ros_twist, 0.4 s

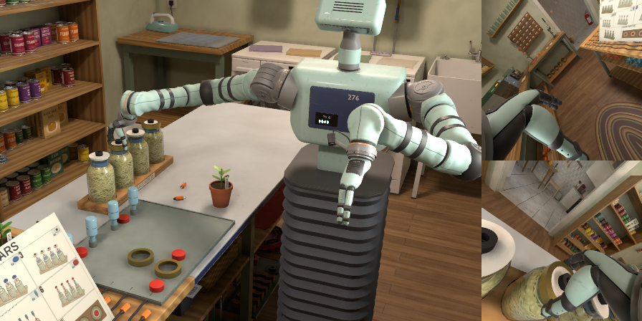R 88 -758 175, -5 1 -100, -40 -92 1, 66, tips 10 2 105, 18 80 106, 3 81 105. L 554 110 323, 0 0 -100, -100 0 0, 81, tips 13 10 103, 18 -89 104, 3 -90 105. Base. Camera 1678 261 901, -87 -31 -39, -34 94 2

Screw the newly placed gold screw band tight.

right_twist: {linear: {x: 0.001, y: -0.004, z: -0.008}, angular: {x: 0.00, y: -0.01, z: -0.47}}
right_gripper: {position: 0.051}
right_thumb: {thumb_x: 0.003, thumb_y: -0.001, thumb_z: -0.002}
right_index: {index_x: 0.000, index_y: 0.000, index_z: 0.000}
right_middle: {middle_x: 0.000, middle_y: 0.000, middle_z: 0.000}
left_twist: {linear: {x: 0.000, y: 0.001, z: 0.000}, angular: {x: 0.00, y: 0.00, z: 0.00}}
left_gripper: {position: 0.081}
left_thumb: {thumb_x: 0.000, thumb_y: 0.000, thumb_z: 0.000}
left_index: {index_x: 0.000, index_y: 0.000, index_z: 0.000}
left_middle: {middle_x: 0.000, middle_y: 0.000, middle_z: 0.000}
cmd_vel: {linear: {x: 0.000, y: 0.000}, angular: {z: 0.000}}
